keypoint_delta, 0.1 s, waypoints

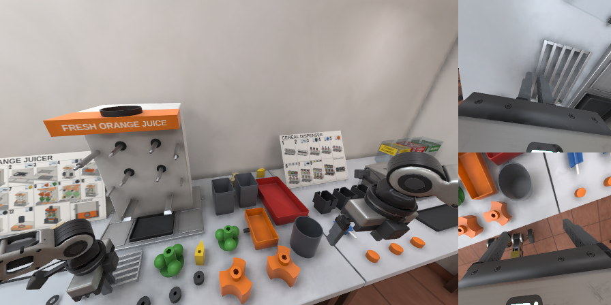R 310 348 253, -1 99 16, 100 0 10, 110. L -336 513 229, -1 100 5, -31 -5 95, 13. Base. Camera 543, 0 42 91, 100 0 0

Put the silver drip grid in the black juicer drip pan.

R501501500 L500504500 B500500500
